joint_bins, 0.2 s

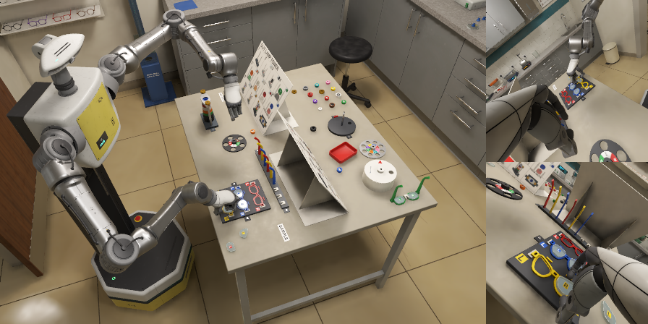R joints 45 46 -73 111 27 -53 51, 596 -89 17, 1 0 -100, 82 57 1, 21, tips 16 25 122, 17 76 123, 7 49 69, -11 46 62. L joints 63 81 -65 119 106 -48 -25, 569 271 213, 0 0 -100, -34 94 0, 9, tips 17 -33 122, 18 -69 123, 7 -47 80, -11 -44 71. Torso joints 811. Base. Camera 888 -948 1298, -16 65 -74, 98 16 -7

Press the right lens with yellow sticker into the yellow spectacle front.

128 128 128 128 128 128 128 55 128 128 129 128 127 129 128 128 129 128 127 130 128 128 128 128 128 128 128 23 128 128 128 128 128 128 128 128 128 128 128 128 128 128 128 128
